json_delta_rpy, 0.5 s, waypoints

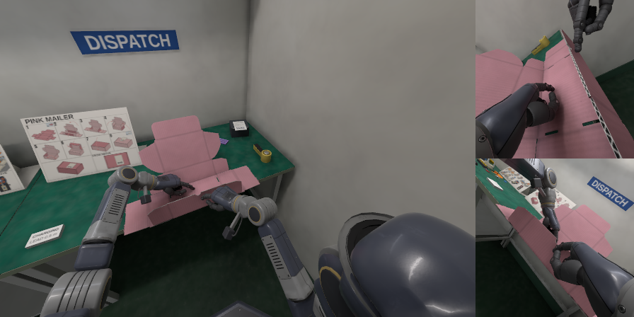R 465 -97 838, 37 19 -91, 81 42 41, 0, tips 33 78 94, 30 104 123, 5 40 64, -10 38 59, -22 37 54. L 610 32 800, 3 -11 -99, -24 96 -12, 0, tips 33 -78 95, 28 -115 120, 5 -40 64, -10 -37 59, -22 -38 55. Base. Camera 107 -34 1387, 69 -31 -65, -41 -91 0

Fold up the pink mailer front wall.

{"right": {"position": {"x": 38.5, "y": -4.3, "z": -17.2}, "rotation": {"roll": -2.7, "pitch": 5.6, "yaw": -0.7}, "thumb": {"thumb_x": -0.6, "thumb_y": -0.5, "thumb_z": 0.7}, "index": {"index_x": -2.4, "index_y": 11.8, "index_z": -5.0}, "middle": {"middle_x": 0.0, "middle_y": 0.0, "middle_z": -0.2}, "ring": {"ring_x": 0.1, "ring_y": -0.6, "ring_z": 0.8}, "little": {"little_x": 0.5, "little_y": 0.1, "little_z": 0.7}}, "left": {"position": {"x": -2.7, "y": 0.5, "z": -10.5}, "rotation": {"roll": 2.6, "pitch": 0.8, "yaw": -0.2}, "thumb": {"thumb_x": 0.0, "thumb_y": -0.7, "thumb_z": -0.3}, "index": {"index_x": 1.0, "index_y": 10.6, "index_z": 4.2}, "middle": {"middle_x": 0.2, "middle_y": 0.1, "middle_z": 0.7}, "ring": {"ring_x": 0.0, "ring_y": 0.0, "ring_z": -0.2}, "little": {"little_x": 0.2, "little_y": 0.0, "little_z": 0.0}}, "base": {"forward": 0.2, "left": 0.1, "turn_left": 0.0}}
